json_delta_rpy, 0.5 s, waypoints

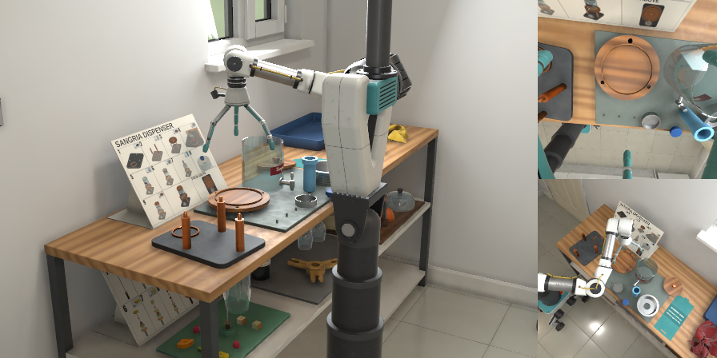R 591 -433 211, 0 0 -100, -44 -90 0, 175, tips 0 -122 184, 106 61 183, -106 61 183. Base. Camera -539 1436 846, 45 -83 -32, -88 -48 -1

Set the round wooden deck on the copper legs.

{"arm": {"position": {"x": 0.9, "y": 0.8, "z": -80.5}, "thumb": {"thumb_x": 0.0, "thumb_y": 3.4, "thumb_z": 1.4}, "index": {"index_x": -3.1, "index_y": -1.4, "index_z": 1.5}, "middle": {"middle_x": 3.1, "middle_y": -1.4, "middle_z": 1.5}}}
